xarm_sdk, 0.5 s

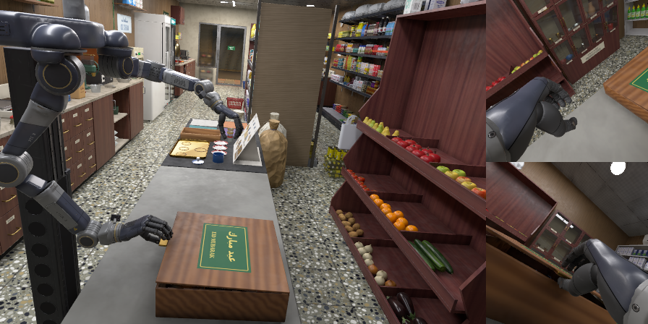R 352 -173 129, 87 2 -50, 50 0 87, 20, tips 15 29 124, 21 64 126, 4 65 126, -13 65 121, -28 67 109. L 536 247 373, 11 -24 -96, -96 24 -17, 30, tips 15 -25 124, 21 -69 125, 4 -69 125, -12 -70 122, -27 -72 109. Base. Camera 537 -1126 745, 4 94 -33, 100 -2 8
right.set_servo_cartesian([351.6, -172.5, 128.5, 120.1, -0.4, 91.1])
right.set_gripper_position(176)
right.move_thumb(14.8, 29.5, 124.5)
right.move_index(20.9, 64.1, 125.6)
right.move_middle(3.9, 64.6, 125.7)
right.move_ring(-12.8, 65.1, 121.3)
right.move_little(-27.9, 67.1, 108.8)
left.set_servo_cartesian([535.8, 246.6, 372.6, -169.9, -11.8, -106.3])
left.set_gripper_position(265)
left.move_thumb(15.0, -24.5, 124.2)
left.move_index(21.2, -69.5, 125.4)
left.move_middle(3.8, -69.5, 125.1)
left.move_ring(-12.4, -70.1, 121.9)
left.move_little(-27.2, -71.9, 108.8)
base.move(0.0, 0.0, 0.0)

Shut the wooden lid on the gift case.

right.set_servo_cartesian([351.0, -172.7, 112.4, 119.8, 0.0, 91.1])
right.set_gripper_position(159)
right.move_thumb(15.2, 31.6, 123.5)
right.move_middle(3.9, 64.8, 125.8)
right.move_little(-27.8, 67.0, 108.8)
left.set_servo_cartesian([535.7, 246.6, 372.6, -169.9, -11.8, -106.3])
left.move_thumb(14.9, -23.8, 124.2)
left.move_index(21.1, -69.4, 125.5)
left.move_middle(4.3, -70.1, 125.5)
left.move_ring(-12.4, -70.3, 122.0)
left.move_little(-27.2, -72.0, 108.7)
